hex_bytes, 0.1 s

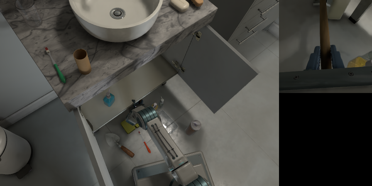R 76 1419 607, 26 55 79, 94 -34 -7, 21. Camera 1496, 5 90 43, 100 -5 0

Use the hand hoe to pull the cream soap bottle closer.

7BB7FD797800800800FFF
